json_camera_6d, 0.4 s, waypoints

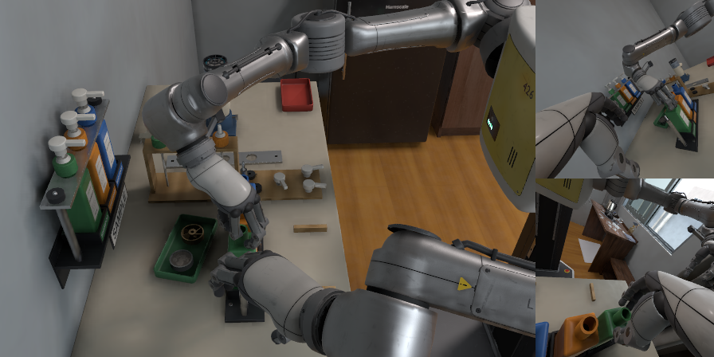R -47 90 931, 5 77 63, 74 40 -54, 37, tips 14 24 133, 26 77 135, 7 78 135, -11 44 70. L -12 161 689, -29 49 82, 66 72 -20, 73, tips 11 -6 134, 25 -95 135, 6 -96 136, -11 -96 131. Base. Camera 1638, -2 -75 -66
{"right": {"position": [-0.047, 0.090, 0.931], "rotation": [0.669, -0.499, 0.551, 0.741, 0.396, -0.542], "gripper": 0.037, "thumb": [0.014, 0.024, 0.133], "index": [0.026, 0.077, 0.135], "middle": [0.007, 0.078, 0.135], "ring": [-0.011, 0.044, 0.070]}, "left": {"position": [-0.012, 0.161, 0.689], "rotation": [0.694, -0.484, 0.533, 0.659, 0.725, -0.200], "gripper": 0.073, "thumb": [0.011, -0.006, 0.134], "index": [0.025, -0.095, 0.135], "middle": [0.006, -0.096, 0.136], "ring": [-0.011, -0.096, 0.131]}, "base": [0.000, 0.000, 0.000]}

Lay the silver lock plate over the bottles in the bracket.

{"right": {"position": [-0.048, 0.061, 0.905], "rotation": [0.669, -0.498, 0.551, 0.741, 0.396, -0.542], "gripper": 0.037, "thumb": [0.015, 0.024, 0.134], "index": [0.025, 0.077, 0.135], "middle": [0.007, 0.078, 0.135], "ring": [-0.011, 0.044, 0.071]}, "left": {"position": [-0.012, 0.161, 0.689], "rotation": [0.693, -0.484, 0.534, 0.660, 0.724, -0.200], "gripper": 0.074, "thumb": [0.011, -0.005, 0.134], "index": [0.025, -0.095, 0.135], "middle": [0.006, -0.096, 0.136], "ring": [-0.011, -0.097, 0.131]}, "base": [0.000, 0.000, 0.000]}
